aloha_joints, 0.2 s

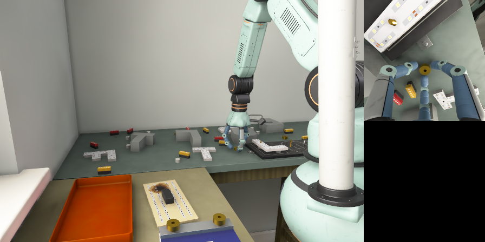R joints 21 30 124 8 20 -111, 355 -150 18, 0 0 -100, 14 99 0, 33, tips 0 -24 146, 21 12 147, -21 12 147. Torso joints 280. Base. Camera -205 687 381, 70 -66 -25, -69 -73 0
[0.374, 0.520, 2.156, 0.137, 0.342, -1.931, 0.23, 0.000, -0.024, 0.146, 0.021, 0.012, 0.147, -0.021, 0.012, 0.147, 0.280, 0.000, 0.000, 0.000]

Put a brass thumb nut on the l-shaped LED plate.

[0.374, 0.530, 2.154, 0.140, 0.334, -1.934, 0.23, 0.000, -0.024, 0.147, 0.021, 0.013, 0.147, -0.022, 0.013, 0.147, 0.280, 0.000, 0.000, 0.000]
